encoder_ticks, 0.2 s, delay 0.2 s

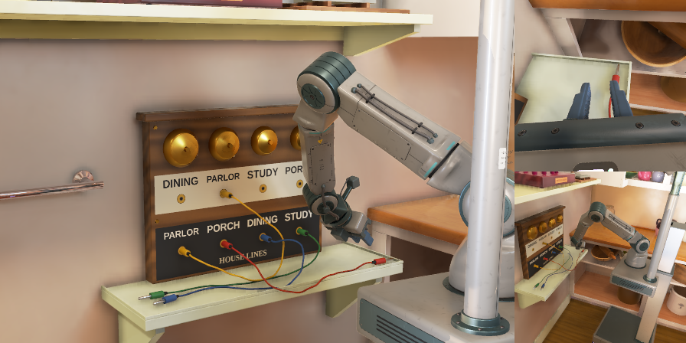R joints -42 53 -39 113 125 -27 138, 575 -76 69, 28 -74 -61, -94 -35 -1, 26. Torso joints 543. Base. Camera -911 963 551, 88 -44 -17, -45 -89 0
1571,2653,1604,3337,3473,1738,3620,26,543,0,0,2048

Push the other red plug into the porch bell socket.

1647,2681,1661,3283,3567,1657,3597,26,543,0,0,2048
